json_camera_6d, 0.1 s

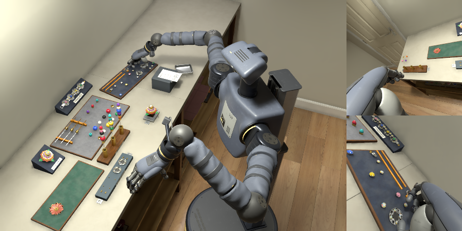R -200 -270 2264, -4 72 69, -100 -8 2, 25, tips 16 19 106, 16 74 107, 6 43 74, -10 40 66, -22 39 60. L -82 212 1288, -1 72 69, 96 -19 20, 96, tips 15 12 123, 21 -106 124, 4 -106 125, -13 -107 122, -28 -104 102. Base. Camera 1420, 1 -72 -69
{"right": {"position": [-0.200, -0.270, 2.264], "rotation": [-0.064, 0.689, -0.722, -0.997, -0.076, 0.015], "gripper": 0.025, "thumb": [0.016, 0.019, 0.106], "index": [0.016, 0.074, 0.107], "middle": [0.006, 0.043, 0.074], "ring": [-0.010, 0.040, 0.066], "little": [-0.022, 0.039, 0.060]}, "left": {"position": [-0.082, 0.212, 1.288], "rotation": [-0.275, -0.668, 0.692, 0.961, -0.185, 0.204], "gripper": 0.096, "thumb": [0.015, 0.012, 0.123], "index": [0.021, -0.106, 0.124], "middle": [0.004, -0.106, 0.125], "ring": [-0.013, -0.107, 0.122], "little": [-0.028, -0.104, 0.102]}, "base": [0.000, 0.000, 0.000]}

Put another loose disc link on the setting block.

{"right": {"position": [-0.200, -0.266, 2.273], "rotation": [-0.064, 0.691, -0.720, -0.997, -0.077, 0.014], "gripper": 0.025, "thumb": [0.016, 0.019, 0.106], "index": [0.016, 0.074, 0.107], "middle": [0.006, 0.043, 0.074], "ring": [-0.010, 0.040, 0.066], "little": [-0.021, 0.039, 0.060]}, "left": {"position": [-0.082, 0.213, 1.288], "rotation": [-0.275, -0.668, 0.691, 0.961, -0.185, 0.204], "gripper": 0.096, "thumb": [0.015, 0.012, 0.123], "index": [0.021, -0.106, 0.124], "middle": [0.004, -0.106, 0.125], "ring": [-0.013, -0.107, 0.122], "little": [-0.028, -0.104, 0.102]}, "base": [0.000, 0.000, 0.000]}
